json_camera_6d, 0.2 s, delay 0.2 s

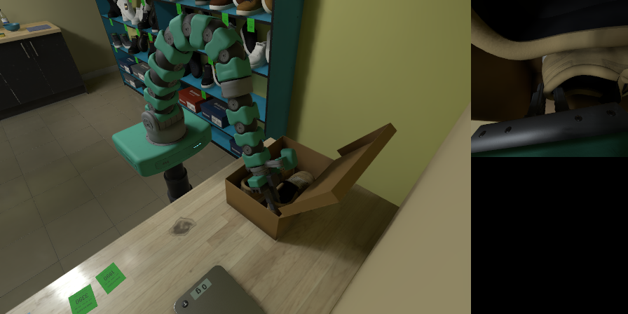R 134 160 820, 37 91 19, 72 -41 57, 15. Camera 750, -3 -75 -66
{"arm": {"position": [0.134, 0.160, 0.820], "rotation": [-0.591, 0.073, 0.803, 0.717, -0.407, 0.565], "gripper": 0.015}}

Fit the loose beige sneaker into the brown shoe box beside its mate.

{"arm": {"position": [0.133, 0.160, 0.821], "rotation": [-0.591, 0.073, 0.803, 0.717, -0.407, 0.565], "gripper": 0.044}}
